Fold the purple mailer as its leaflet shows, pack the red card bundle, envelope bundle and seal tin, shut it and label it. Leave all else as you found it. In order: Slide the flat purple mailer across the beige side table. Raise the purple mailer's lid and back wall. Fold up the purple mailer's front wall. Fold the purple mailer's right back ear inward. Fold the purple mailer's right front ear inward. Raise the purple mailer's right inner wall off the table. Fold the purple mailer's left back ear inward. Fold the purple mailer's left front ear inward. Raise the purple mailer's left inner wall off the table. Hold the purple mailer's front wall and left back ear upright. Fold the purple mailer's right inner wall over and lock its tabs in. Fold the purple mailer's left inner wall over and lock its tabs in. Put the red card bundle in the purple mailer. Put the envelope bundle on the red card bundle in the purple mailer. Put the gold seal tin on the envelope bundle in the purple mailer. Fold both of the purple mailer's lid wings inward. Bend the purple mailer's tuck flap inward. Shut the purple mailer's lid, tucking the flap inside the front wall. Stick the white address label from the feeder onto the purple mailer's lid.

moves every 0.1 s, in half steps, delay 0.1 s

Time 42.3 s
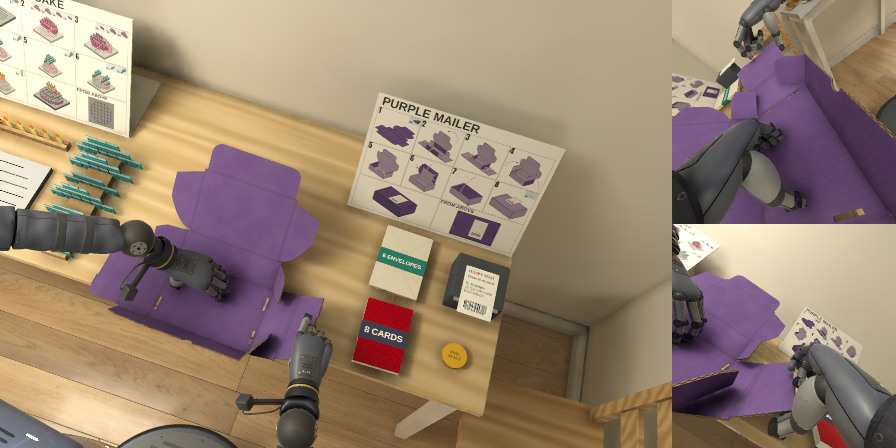C565 R507799326501583555521446581033t515514609i516579609m506544574r490540566l479539560e498778201 L450816355501600501402501521085t516503624i521405626m503403625r488403622l472402606e360729347

R431458528508514523500e440516524
R421472531507508524500e461512524
R417494533503502526500e482512526
R417512533499498526500t502500500e501512530
R424528532494496526500e516512532
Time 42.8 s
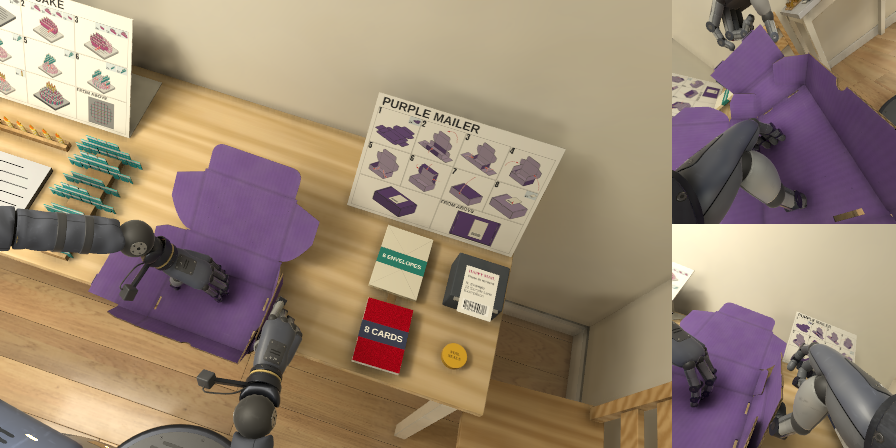C565 R489789333489578561541448574031t514515608i516579609m506544574r490540566l479539560e484782207 L450816355501600501402501521085t516503624i521405626m503403625r488403622l472402606e360729347

R433534528490494524500t502499501e524510535
R453532522490494519500e528508530
R474522515t502498501e531504519
R516496496502502492500e531496494
R558472476508504477500t502497501e533486470
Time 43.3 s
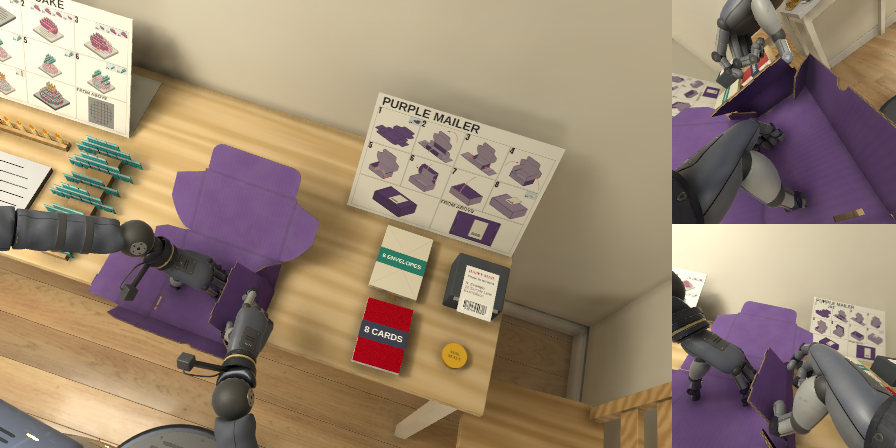C565 R473795338473579556546460579031t516516608i516579609m506544574r490540566l479539560e492784214 L450816355501600501402501521085t516503624i521405626m503403625r488403622l472402606e359729347

R585472468507502475500e554478458
R594486468503500480500e576470459
R600510469497498486500t500499500
R599528472491496489500
R587526476488496491500t499501499
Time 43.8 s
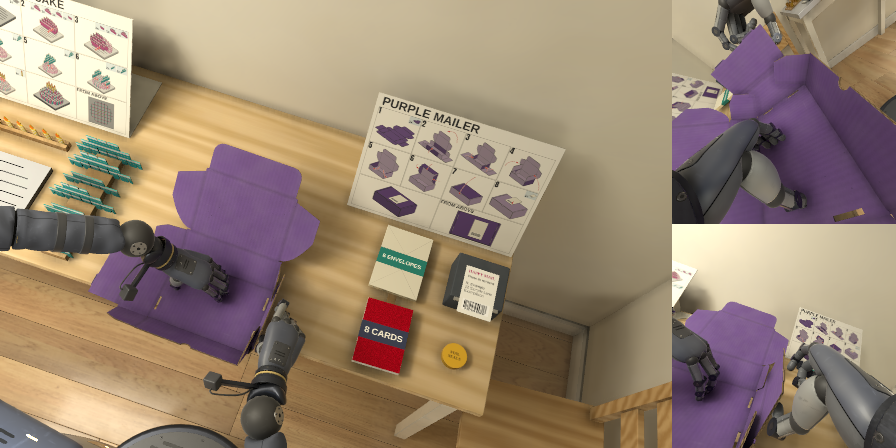C565 R494791330487580558539450577033t517513609i516579609m506544574r490540566l479539560e507778205 L450816355501600501402501521085t516503624i521404626m503403625r488403622l472402606e360729347

R573512479483494494500
R558494485474490499500
R542476493467488503500t499498503i499502503
R511448508462482506500
R481424520463478507500t500497504i500503505
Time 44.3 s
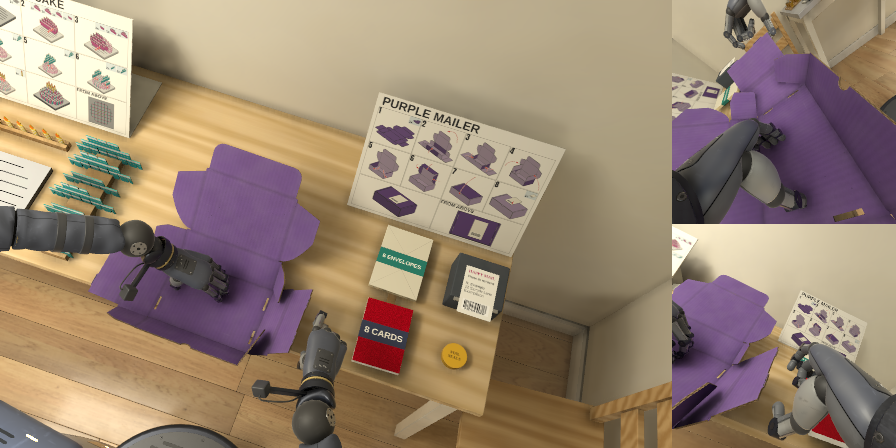C565 R512793324486590541531465588033t516514609i515580610m506544574r490540566l479539560e535762206 L450816355501600501402501521085t516503624i521405626m503403625r488403622l472402606e360729347

R466414526467476507500t500498504i500503505
R463422523472478507500
R475452516482486505500t500499502
R491482508t500499501
hold
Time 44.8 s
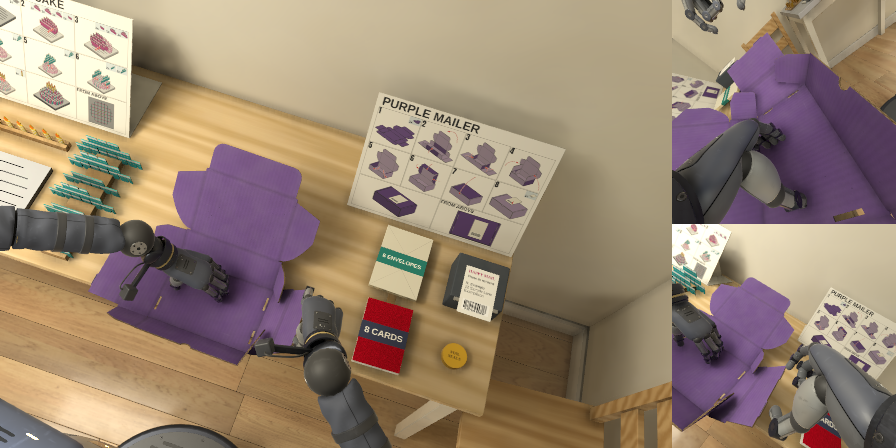C565 R506774327477596513516491598039t515510615i515584616m506544574r490540566l479539560e551751229 L450816355501600501402501521085t516503624i521405626m504403625r488403622l472402606e360729347

hold
hold
hold
Rt500499501i500501501
Rt501495504i502506505m499501511
Rt503488508i504514508m499509532
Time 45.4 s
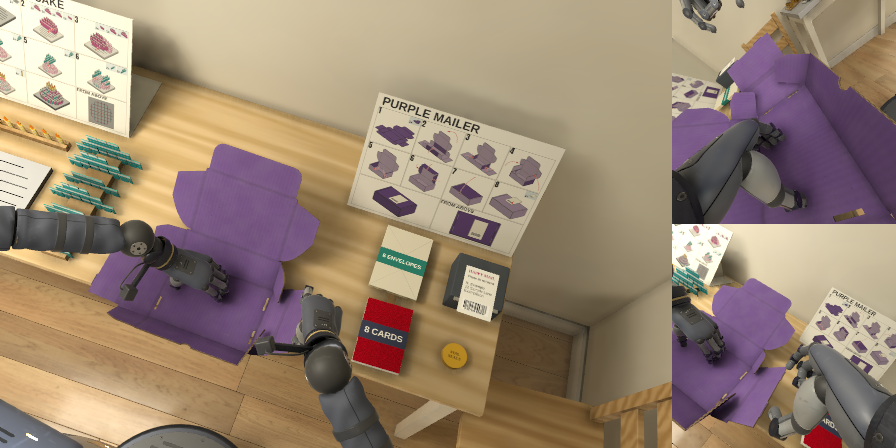C565 R505774327476596513516491598041t515509616i515585617m506543575r490540566l479539560e552751229 L450816355501600501402501521085t516503624i521405626m503403625r488403622l472402606e360729347

Rt500484507i505517506m499538546
Rt497485503i506513502m501559536
Rt500492501i502506500m501544516
Rt500496500i503501500m501527502
hold
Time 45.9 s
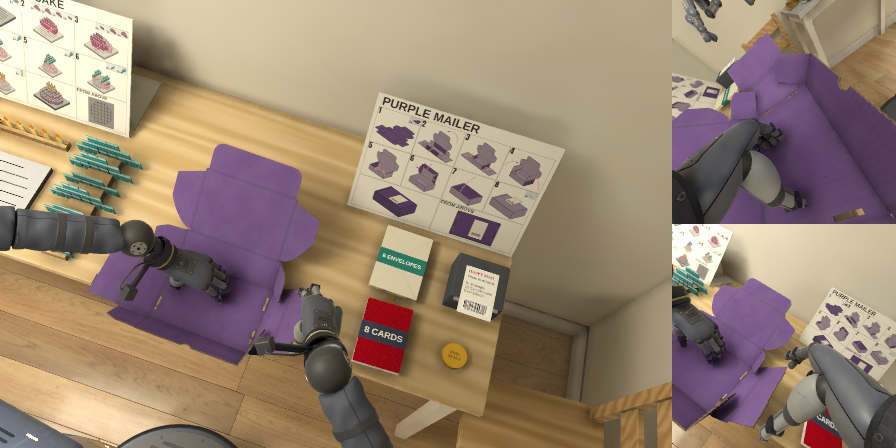C565 R505774327476596513516491598096t516488623i522606624m506601626r490540566l479539560e552751229 L450816355501600501402501521085t516503624i521405626m503403625r488403622l472402606e360729347

hold
hold
R480504514502476495500t499504501i500495501m500495499 L492496498
R461506524500450488500t499508501i500491501m500491499 L492466498e488468507
R448506529501432486500t500508501i500488501m500489500 L497436502t500501500i500499499e485448511
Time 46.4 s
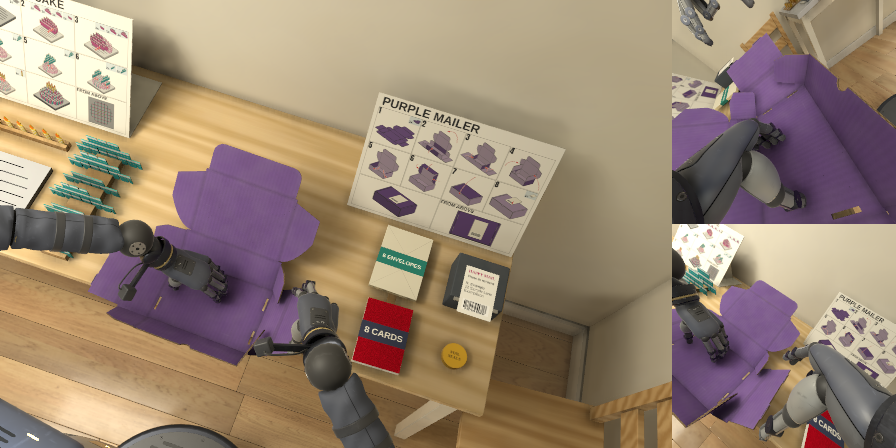C565 R503775328477597510504490599096t515491624i523602625m506603625r490540566l479539560e552751230 L449815355500600500402500522084t515502624i521404626m504403625r488403622l472402606e359729347

R442508528502424483500t500509500m500487500 L492422502498496501500t500501500i500499500
R452506520502436487500t500512500i500490500m500488500 L483432503498490501500
R474502510502468495500t500502500i501500500m500499500 L486464503
Rt500515501i500493500m500494500r500500498l500500498 L494492501
R500502500500500500500t500505500i500497500m500497500r499500500l500500499
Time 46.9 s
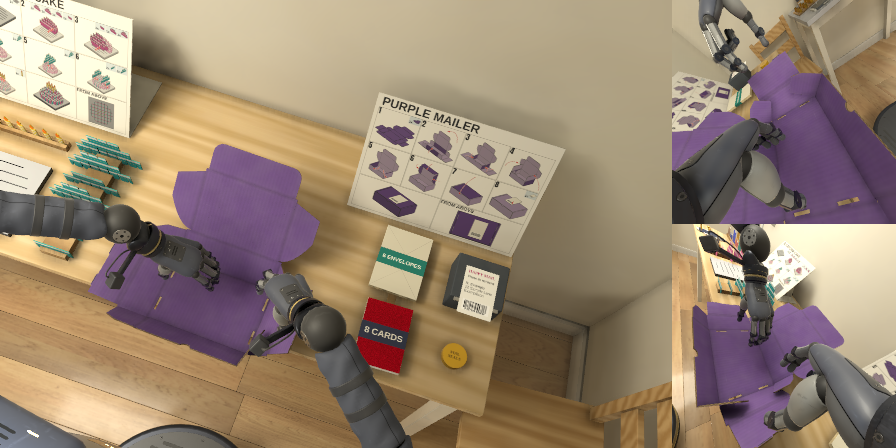C565 R492776334485599502457492590071t515503625i524590626m506589625r490540566l479539560e551751246 L446801356500600500402500517085t515503624i521403626m504403626r488403622l472402606e353717348

Rt500502499i500498499m500497500
Rt500503500i500498500m500496500r500500501
R500500500t500499500i500499500m500501500l500500501
R492500502499494498500m500501500 L494492501500496500500
R477502508500472496500 L480470505497488499500
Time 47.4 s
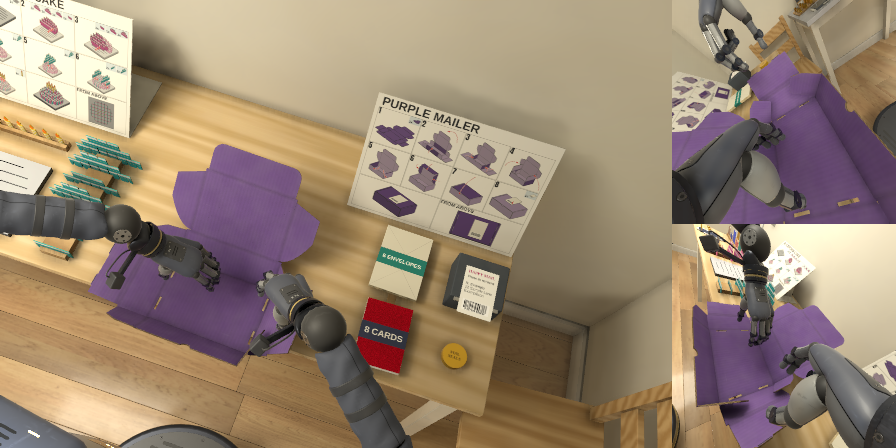C565 R492776334485599501455492589060t515510625i523585626m506585625r490540566l478539560e551751246 L446800355500600499401500516085t515503624i521403626m504403626r488403622l472402606e353717348

R460506518501450493500m500499500 L461448513493476499500
R448512525500438491500t501511499i500495499m500494499r500500499l501500499 L438440521491462500500
R439522530498430492500t500503500i500497500m500497500r499500500l501500500 L426446528488450500500t500502500i500498500m500498500r500498500l500498499e427450472
R434540533495426496500t501513499i500493500m500493499r500500499l500500499 L427466530483444498500
R434554530494424497500t499497500i500501500m500501500r500500501l500500501 L432484534477442497500t500504500i500496500m500496500r500496500l500497498
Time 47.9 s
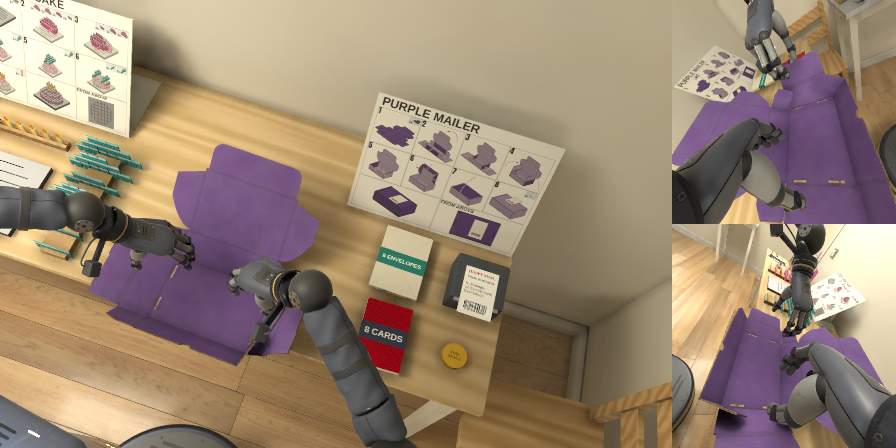C565 R480780339492600494418497557051t515515624i523581625m506581625r490540566l479539559e545753262 L433788360502600492401501485088t515505624i521402626m504402626r488402622l472401605e340708344

R442566528494428497500i500501500 L434496537474434494500l500498499
R453572522495436498500m500503501 L436498541470428492500t500504499i500496499m500495499r500495500l500497498
R467580514495450498500t500497500 L439498539468426488500e454492467
R480584509496462500500 L445498533470432487500t500504499i500496499m500495500r500496500l500497498
R489586504498474501500 L459498525478448489500l500499500
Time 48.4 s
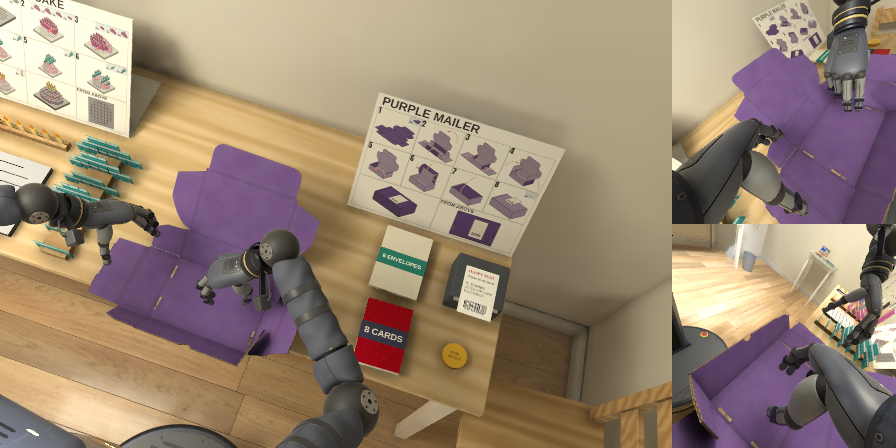C565 R468799345500599485400500503054t515512624i524581625m506582625r490540567l479539560e528755283 L416786369521594473428496430096t515510623i521398625m504396625r488395622l472398603e325706335

R494580501500482500500 L473502517485466494500
R498568501 L489500509493484499500l500499500
R500552500
R502536499 L502500499500500500500
R502524499
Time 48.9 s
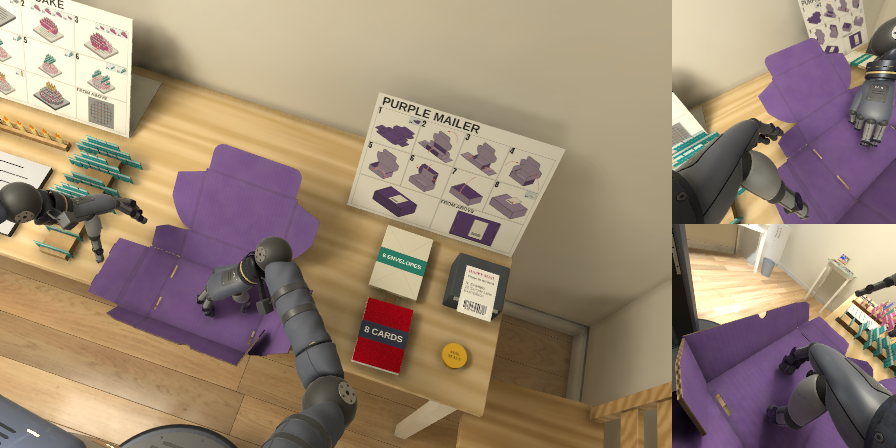C565 R466816345501599485400499492054t515512624i524581625m506581624r490540567l479539560e519759286 L412786372531590470445491417096t515512623i521394624m504393625r488393622l472396603e321706331

hold
Rm500502502 L500502504
hold
Rm499503502
Rm499504503 L502500503
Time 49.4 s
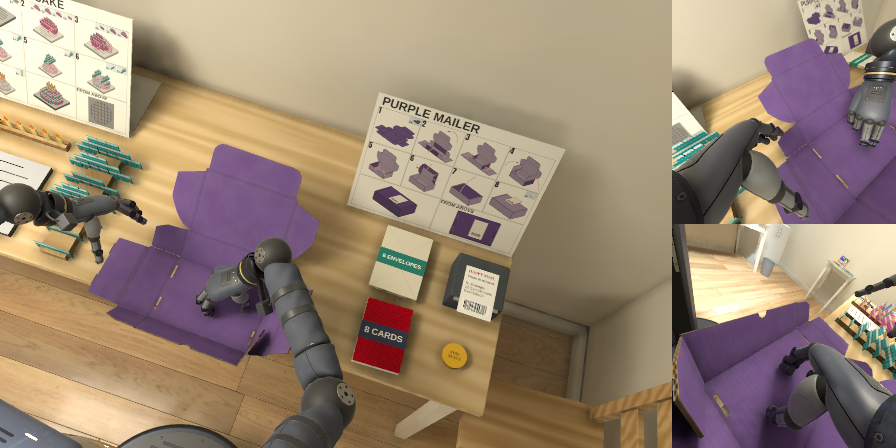C565 R466816345500599486400499492054t516511624i524581625m507580624r490540567l479539560e519759286 L412786372531590470445491417096t515512623i521394624m504393625r488393622l472396603e321706331

Rm498504503
Rt499501501m498505503
hold
L503502505
Rm498506503 L502504508
hold
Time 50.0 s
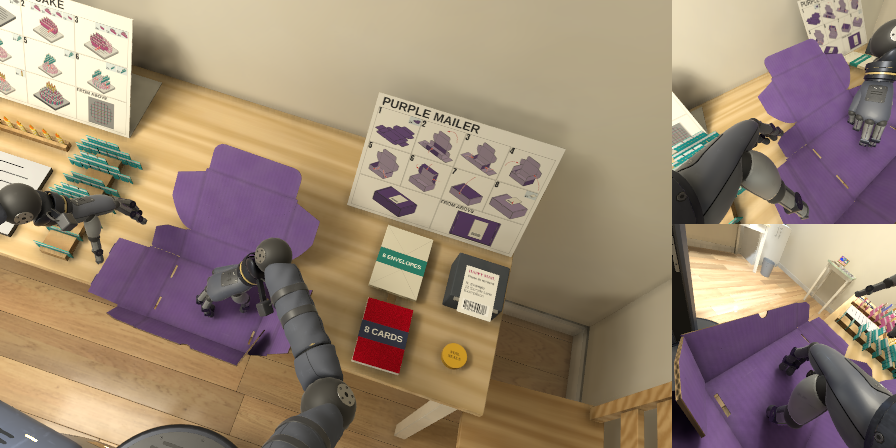C565 R466816345500599486400499492054t515512625i524581625m507580624r490540567l479539560e519759286 L412786372531590470445492417096t515512623i521394624m504393625r488393622l472396603e321706331

hold
Rt500500499m498507503 L502502503
Lm500502500
Li498500500m500521498r500510501l500502501
Li496500500m500544485r500542494l502523507
Rm498508503 Li495500500m501554462r502563467l506553496
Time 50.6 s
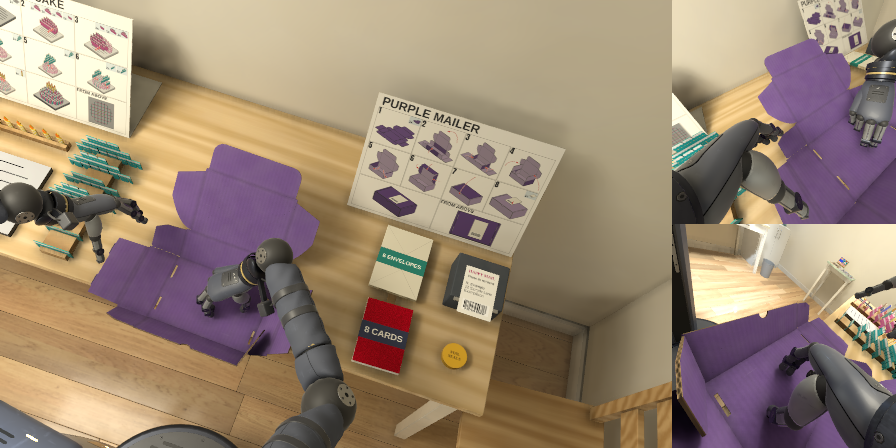C565 R466816345499599486400498492054t515512624i524581625m506580625r490540567l479539560e519760286 L412786372531590470445492417096t515512623i520394624m504401625r488396622l472397603e321706331

Lm502538458r503549448l507559467
Lm501516471r502521458l503534453
Rm498509504 Lm501504488l501509464
Rt500500501 Lm500501494l500500487
Lm500500495r500499495l501500495
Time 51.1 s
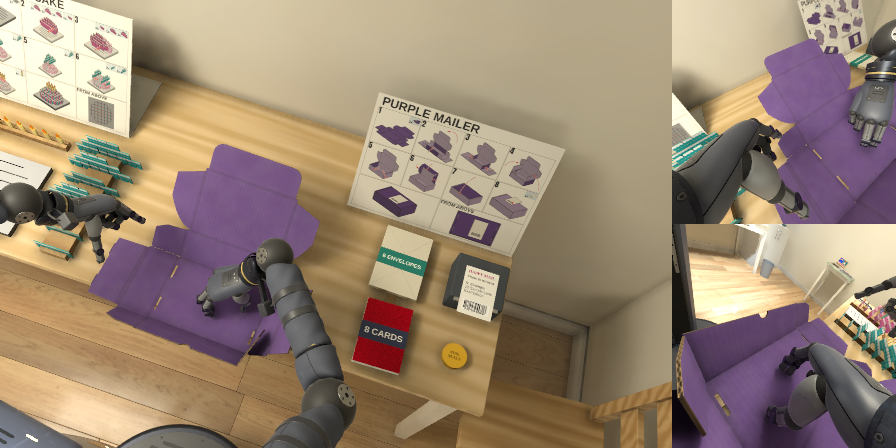C565 R466816345499599486400498492054t515512624i524581625m506581625r490540567l479539560e519760286 L412786372531590470445492417071t515512623i516396624m506456579r490461571l478461564e321706331

L502522536492484498500m500500497r500500498l501500498
Rm498510503 L505552587484462495500r500500498
L517574596481458495500r500499499e566534548
Rm499511503 L529580564486470496500r500499499e565534542
L539570520495484498500e554528531
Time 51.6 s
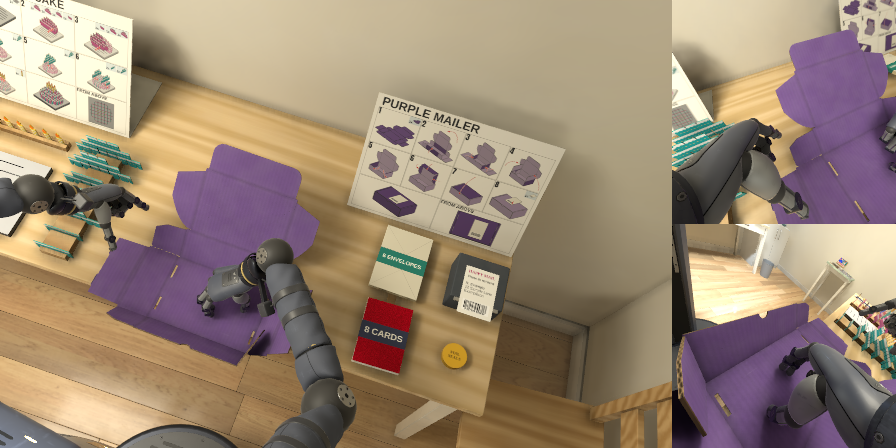C565 R466816345499599486400498492054t515512625i524581625m506581625r490540567l479539560e519759286 L414795385539587469462485409071t515512623i515396624m506457574r490460567l479461560e329710337

L545552486499494498500e535526517
Rm498511503 L533530456e503526498
L508514433500500500500
Rt500498499 L497506421
L504506417
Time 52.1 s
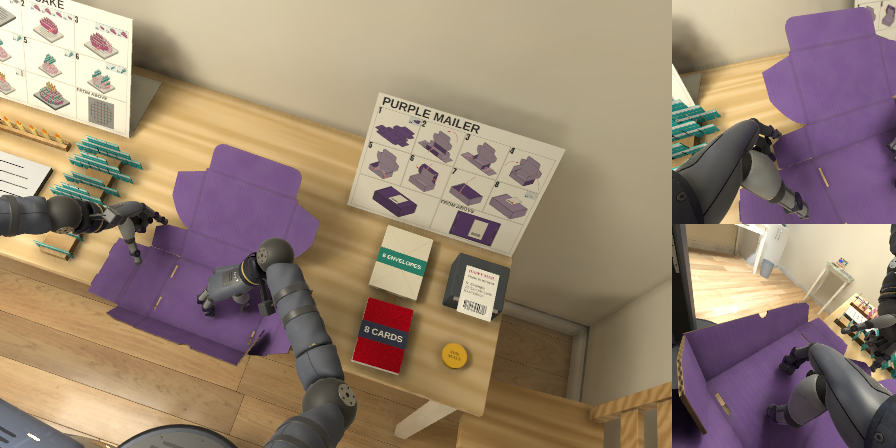C565 R466816345499599486400498492053t515513625i524581625m507581625r490540567l479539560e519759286 L422805379543585470468483407073t515512623i515393623m506457574r490460567l479461560e334718339

Rm498512502 L526508423i500506502
L550504442
L570502465i500501500
Rt500500501m498512503 L580502487e555524529
Rt500500501 L539502501i501496499e533508518
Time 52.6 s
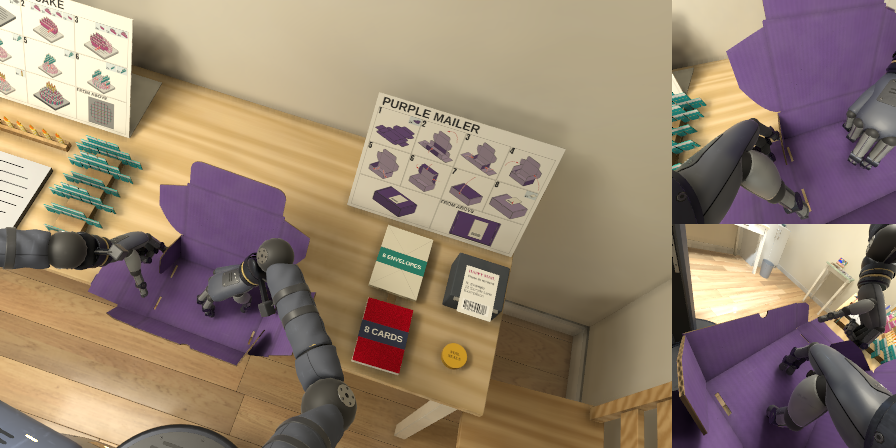C565 R466816345499599486400498492055t515512624i524581625m506582625r490540567l479539560e519760286 L430806362543585470468483407070t515512623i514399625m506457574r490460567l479461560e331726335

L473500509i502495499e480484493
L411494504i502494498e436466467
L382488495i501497499e414454450
Rt500498500 L386484489505500497500i500499500
L403484486514500497500
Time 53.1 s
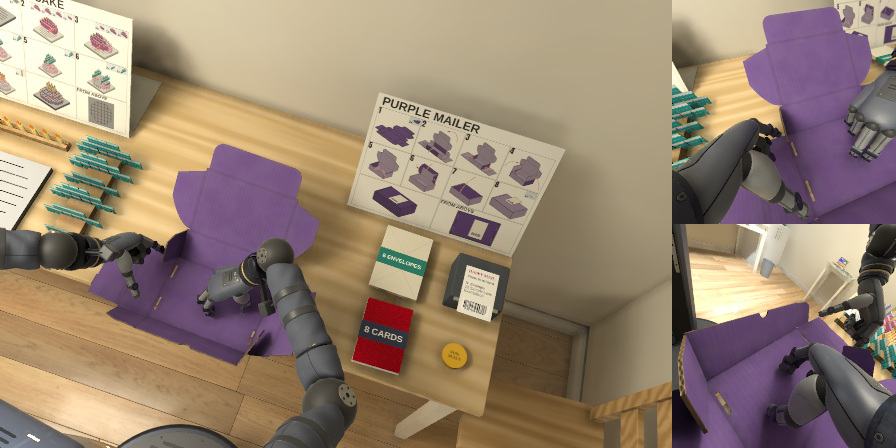C565 R466816345500599486400499492054t515512625i524581625m506582625r490540567l479539560e519759286 L418803361543585470468484407072t515512623i516393623m506457574r490460567l479461560e320720328

L431490484522500494500i499501500
Rm497512503 L461496488530500492500
L480500488535500492500
L485500490536500494500i500497499
L485500490537500493500
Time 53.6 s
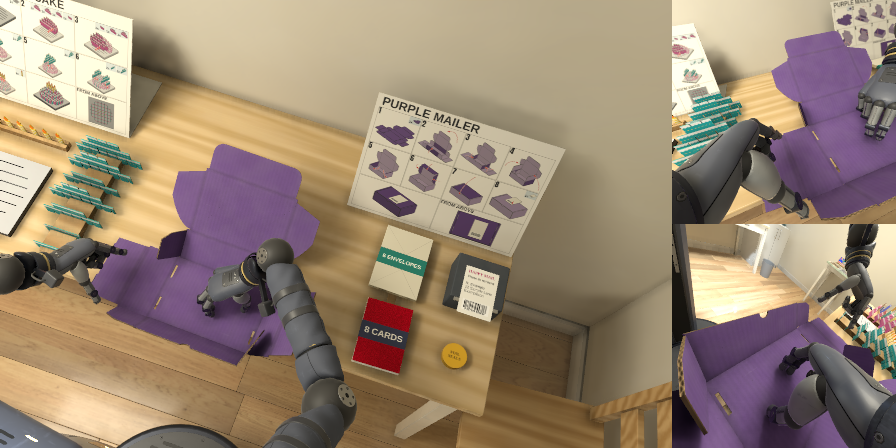C565 R466816345499599486400498492054t515512624i524581625m506582625r490540567l479539560e519760286 L405801357547588490468506405070t515512623i515398625m506457574r490460567l479461560e309722314

L489502476537500493500
Rt500498500m498512504 L494504457537498493500
L500502447539498492500
L522504458531500494500
Rt501500500 L555508483514500497500
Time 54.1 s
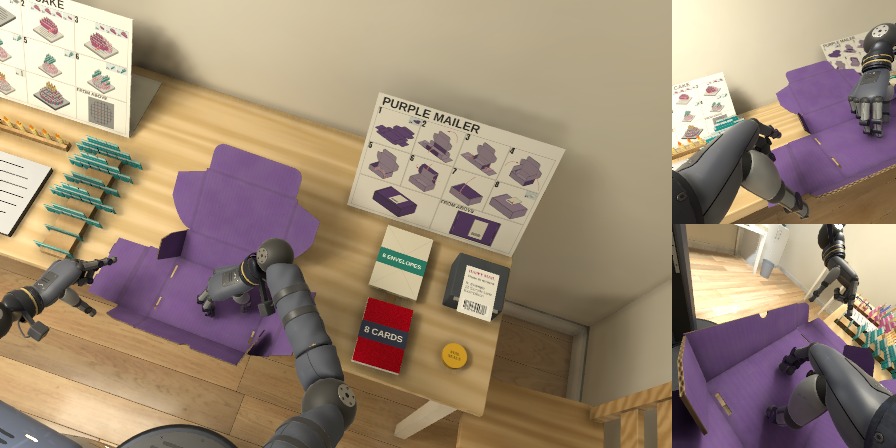C565 R466816345499599486400498492055t515511624i524581625m506581625r490540567l479539560e519760286 L402801349552583520470539413071t515512623i515395624m506457574r490460567l479461560e304728303

Rt500501500 L567512522
L556508558500500500500
Rm499513503 L548504569
L556502558
L567502533t501499501
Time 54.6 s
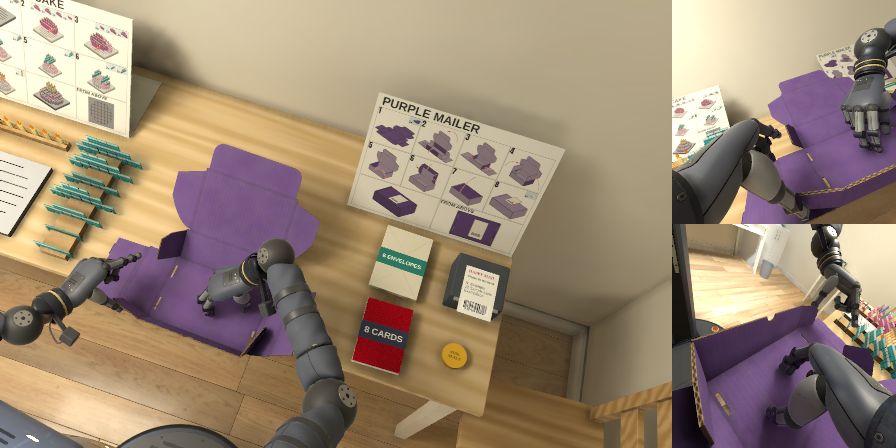C565 R466816345499599486400498492055t515511624i524581625m506581626r490540567l479539560e519760286 L416802356553581525471546416072t514513623i515395624m506457574r490460567l479461560e312741307

L577502510
Rm498514502 L572502489t502498501
L555502476t503498501e537530516
L511496491
L455486526
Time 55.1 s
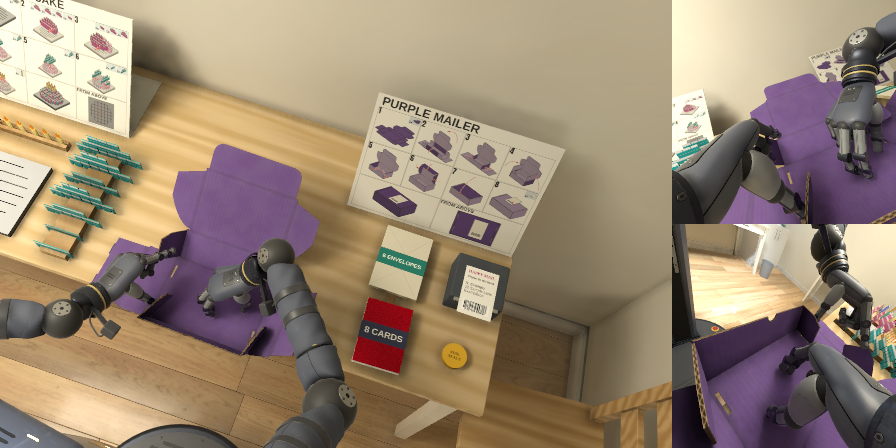C565 R467816345499599486400498492055t515512624i524581625m507582625r490540567l479539560e519760286 L433802357553581525471546416071t513512623i515395624m506457574r490460567l479461560e324751314

L415474553
L402466555
L410476535501502506500t499495501i500505501
L422506505505508518500
L434534477512512530500t499488501i500511501
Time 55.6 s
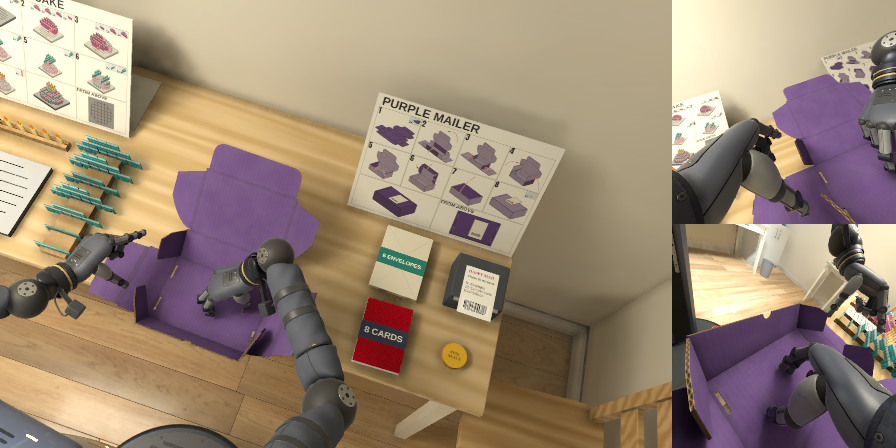C565 R467816345499599486400498492055t515512624i524581625m507582625r490540567l479539560e519760286 L414795365552581526470546416068t516510624i515397625m506457574r490460567l479461560e312737310

Rm498512503 L441550457515516540500t500488498i500508499e479470484
L453550453515518540500t500490495e486476492
Rm497512503 L465542462512514534500t500491490i500508489
L480528477508508523500t500490488i500510487
Rt501499500 L493514492503504510500t501488498i501510498m500500499r500500498l500499499
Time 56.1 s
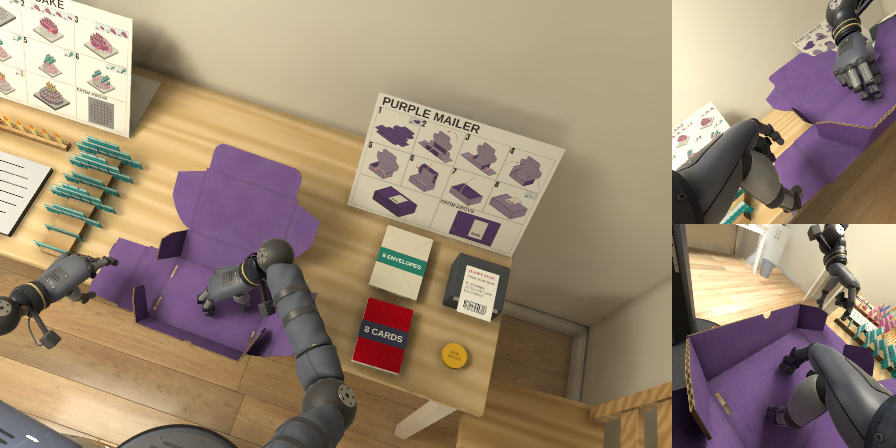C565 R467816345499599486400498492055t515512624i524581625m506582625r490540567l479539560e519760286 L399806355529591531446542427042t515492619i515414623m506457574r490460567l479461560e306730306

Lt500500498i500499496m501500500r500500499l500499500
L500502504t500498493i500504492m501500500
Lt501487489i502514487m500500498r500500498l500500499
Lt500499499i500501500m499500500r500500501l500501500
Rm498512503 Lt500493498i501506498m500500498r500500499l500500499
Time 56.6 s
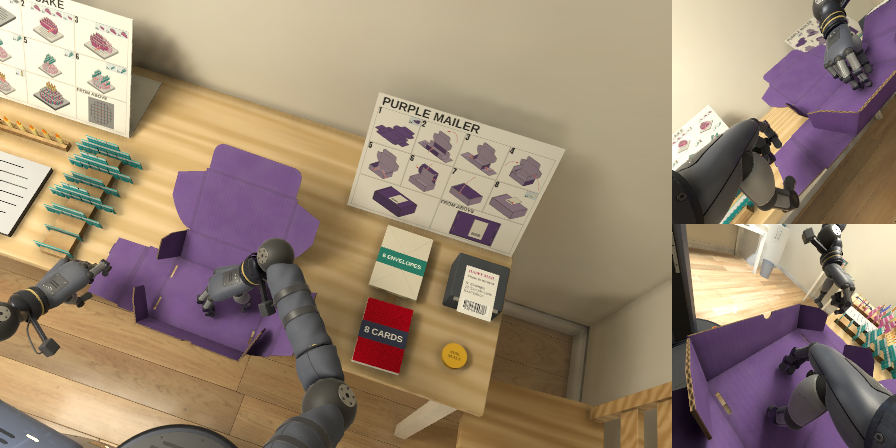C565 R467816345499599486400498492055t515512624i524581625m506582625r490540567l479539560e519760286 L398807354525591532443541429024t516480608i516427608m507457574r490460565l479461559e306730306

Lt499509501i499491501m500500501r500500501l500500501
hold
Lt500507500
Rm498512504 L499506503m500500501
L491516500504500495500
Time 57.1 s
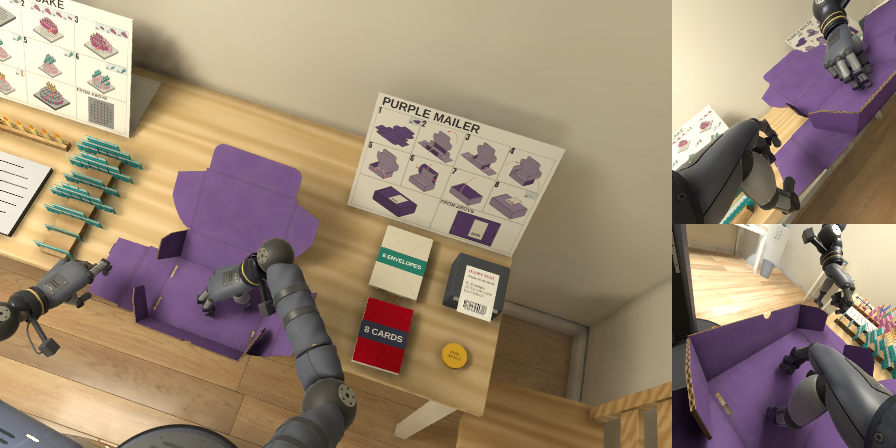C565 R467816345499599486400498492055t515512624i524581625m506582625r490540567l479539560e519760286 L398807354526591532443541429031t516485609i516421609m506457574r490460566l478461560e306730306

L485530497508500493500
Rt500501500 L485544494506500494500
L492550498504500495500
L499554503
L501550511
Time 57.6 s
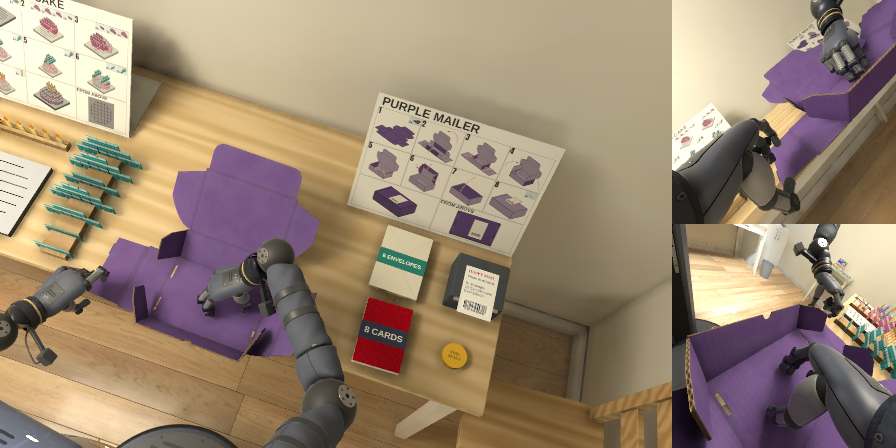C565 R466816345499599486400498492055t515512624i524581625m506581626r490540567l479539560e519760286 L396815353529588536445547431032t516485608i516421609m506457574r490460566l478461560e307735303

L508532526
Rm499513503 L513512543
L515496547
L513486539500498500500
L509466525502496499500
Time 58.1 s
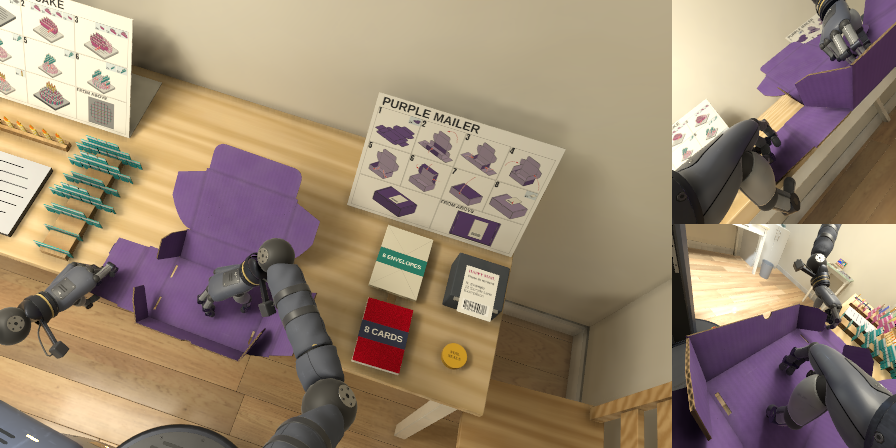C565 R466816345499599486400497492054t515512624i524581625m507582626r490540567l479539560e519760286 L398821359530588537445547431032t516485608i516421609m506457574r490460566l478461560e311741305

Rt499500500m498513502 L508446514503492496500
L508434507502484492500e490472506
Rt499499500 L513428502499478487500
L520428498499474482500t499500500
Rm498513503 L528430493497474479500
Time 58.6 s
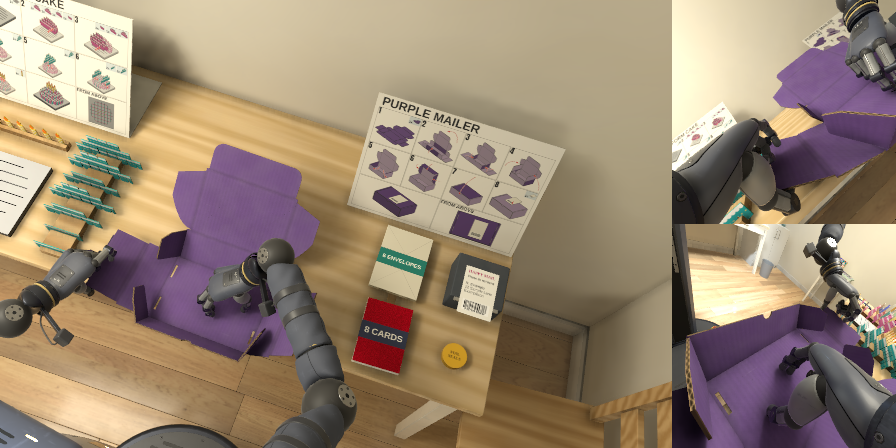C565 R467816345499599486400498492054t515512624i524581625m506582625r490540567l479539560e519759286 L401806362530586541456551426032t516486608i516421609m506457574r490460566l478461560e309736307

L541436488496476477500
L555444483493482476500
L571458479492488474500
L581474477491492475500e544556517
L585494475487496477500e552558519
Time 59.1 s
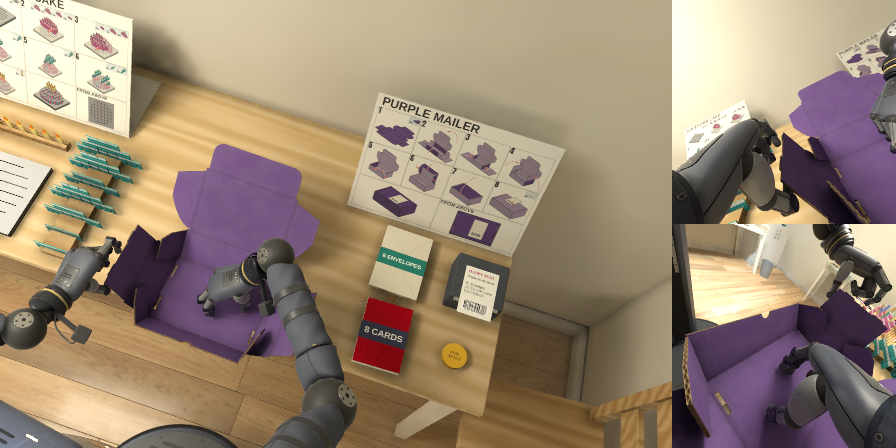C565 R467816345499599486400498492054t515512624i524581625m506582625r490540567l479539560e519759286 L413790358540580544482554418032t514486608i516421609m506457574r490460566l478461560e313741308

L584512478483502482500t502500500e553556516
Rt499498500 L576528480479506484500e551550513
L566534483479506487500e545540511
L549532489481504490500
L528522496488502495500
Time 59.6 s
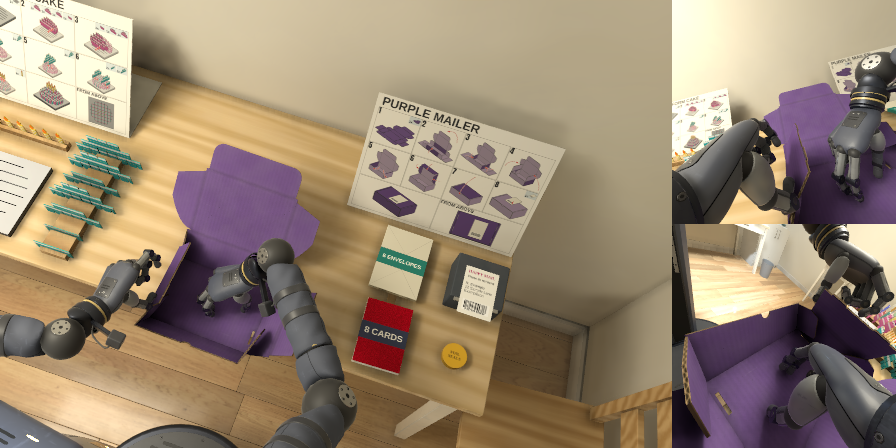C565 R467816345499599486400498492055t515512624i524581625m506582625r490540567l479539560e519760286 L434793351553578532489544411031t515484608i516421609m506457574r490460566l478461560e326755312

L483496507505500504500
L440472520520496514500
L411472530522496515500t501502501
L402488534517500513500e433430483
Rt500498500 L402512537507502512500e438424484
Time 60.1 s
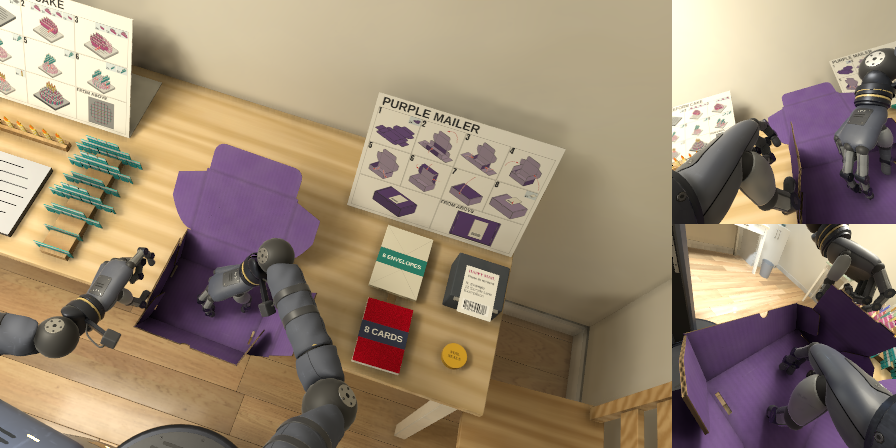C565 R467816345499599486400498492055t515512624i524581625m506582625r490540567l479539560e519760286 L427790353549579536487548413031t516485608i516421609m506457574r490460566l478461560e320750310

L405528540501504513500t500501500e447428484
L414526535494506515500t499500500
L427514530488506516500
Rt500499501 L443496525480508518500
L459480521471512518500t499502502i499498503
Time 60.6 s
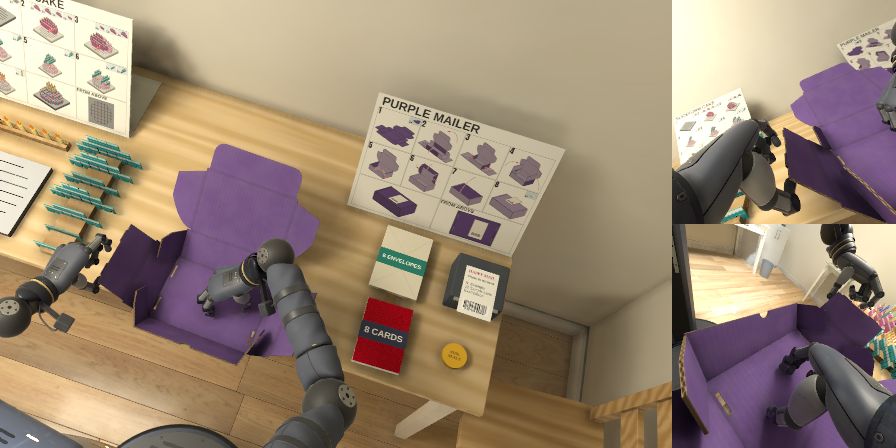C565 R467816345499599486400498492055t515511624i524581625m506582625r490540567l479539560e519760286 L403795361540585534477545414032t516486609i516421609m506457574r490460566l478461560e307731306

L486460512470516517500
Rt500499500 L515446506473516513500
L529438502475518509500t500503505i500497505
L537430500475520509500e512470530
L538430499477520508500e516480532
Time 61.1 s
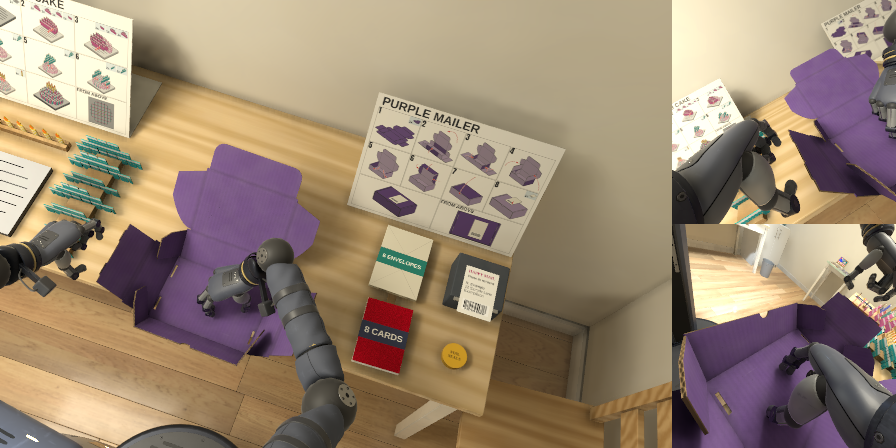C565 R467816345499599486400498492055t515512625i524581625m506582625r490540567l479539560e519760286 L401783362531595508461520410037t515489612i515417614m506457574r490460566l478461560e305718309

L527456499485514506500e510490522
hold
Rt500499499
hold
L500502504
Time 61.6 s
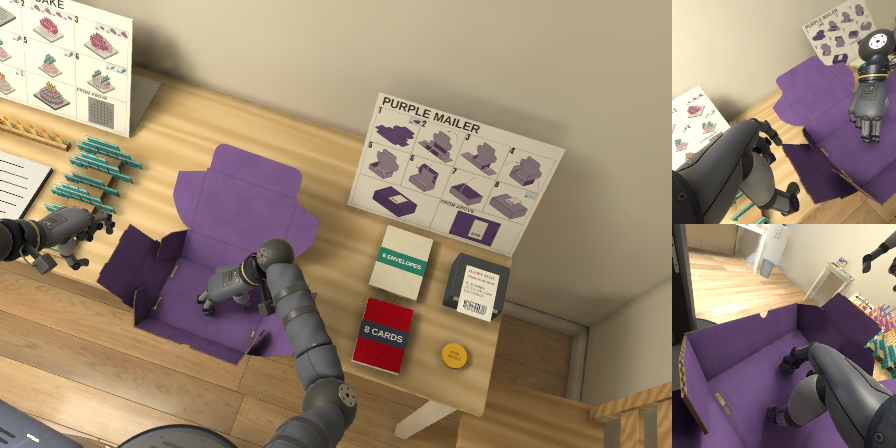C565 R467816345499599486400498492055t515511625i524581625m506582625r490540567l479539560e519759286 L406774361527596495451509413039t515490615i515416617m506457574r490460566l478461560e307715313

Rt500501500
hold
Rm498512503 Lt500506503i500492501m500498506r500500502
Lt501521504i502477499m498487524r499499514l501501507
Lt500536497i504465494m497451539r497473543l499491532
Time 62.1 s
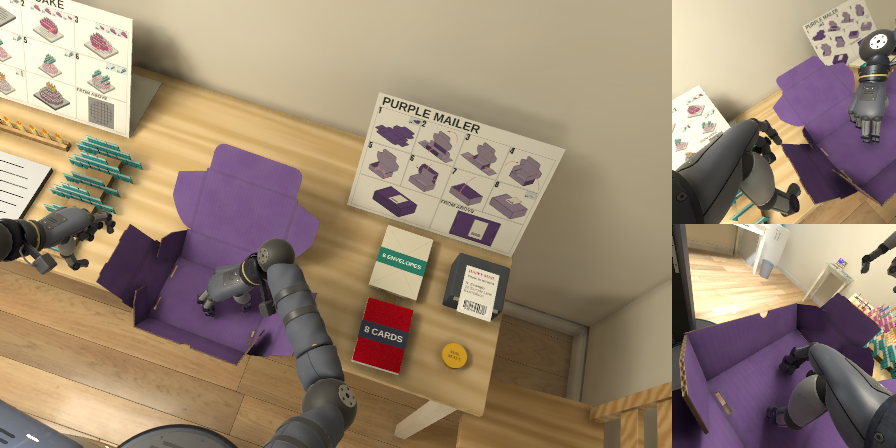C565 R467816345499599486400498492055t515511624i524581625m506582625r490540567l479539560e519760286 L406774361527596495452509413047t515495617i515410617m506456579r490460568l478461560e307715313

Lt500536489i506468491m498429529r494431543l494455544
Lt499523488i504478491m500434507r498416519l490418517
Rt500501501 Li502490495r501439494l491430493
Lt500503496m500482493l497465482
Lr501491495l501490490
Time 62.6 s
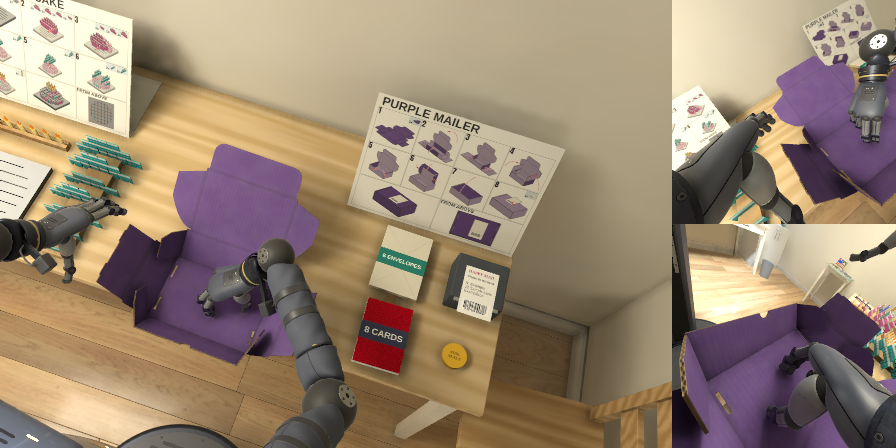C565 R467816345499599486400498492055t515512625i524581625m506582625r490540567l479539560e519759286 L406774361527596495452509413096t515536607i521370607m504374610r488372606l469381590e307715313

L504506507497498499500t500497503i500504503m500500502r500501502l502497497
L521514518488492495500t500496503i500503502m500501501
L543526531479484491500t500490507i500506504m500504502r500506505l501503503
L559534540471478489500t500497504i500504504m500505504r500505504l501503504
Rt501500499 L568538544467474486500t500494506i500505505m500508507r500505504l501503504
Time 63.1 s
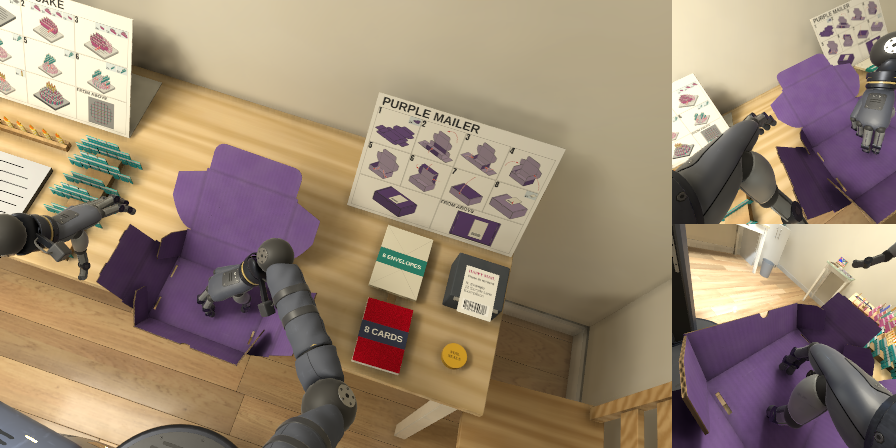C565 R467816345499599486400498492055t515512625i524581625m506582625r490540567l479539560e519759286 L414778365533593485461499408096t515529613i521376612m504375612r488376610l471380589e314721321

L572540547464472486500t500499502m500504504r500505504l501504504
L572540547464472486500t500496503i501506504m500505504r500505504l501505505
L566538543468474488500t500493503i501506504m500505503r500505504l500504504
L556534538474478490500t500492504i500510506m500510506r500506504l500505504e555526533
L541526528482484492500t500493504i500505503m500505503r500506504l500505504e541516523
